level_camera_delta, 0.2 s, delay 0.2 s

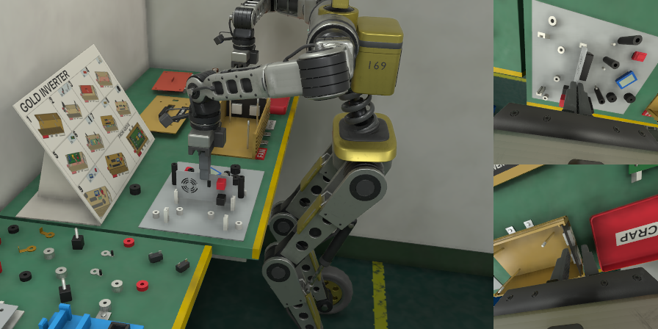R 6 606 1624, 0 100 0, 24 0 97, 23. L -75 623 1094, 0 100 0, 17 0 98, 1. Base. Camera 710, 2 48 88, 100 -3 0

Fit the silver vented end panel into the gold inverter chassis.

R433507572500544501500 L502445511500500500499 B500500500
